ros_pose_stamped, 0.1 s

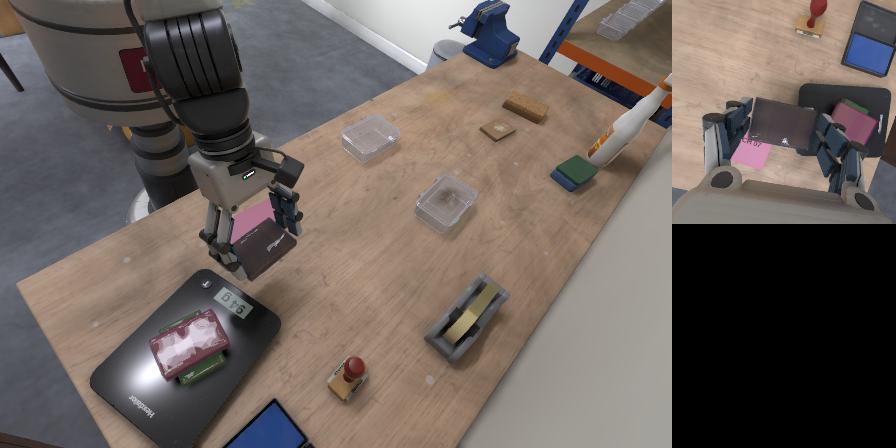R 622 -115 122, 31 3 -95, 7 -100 -1, 92. Camera 860 -288 572, -34 50 -80, 70 70 14
pose: {position: {x: 0.6218, y: -0.1149, z: 0.1224}, orientation: {x: -0.987, y: -0.032, z: -0.156, w: 0.012}}
gripper: {position: 0.0923}

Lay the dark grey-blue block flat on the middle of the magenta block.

pose: {position: {x: 0.6331, y: -0.1690, z: 0.1297}, orientation: {x: -0.987, y: 0.015, z: -0.158, w: 0.000}}
gripper: {position: 0.0792}
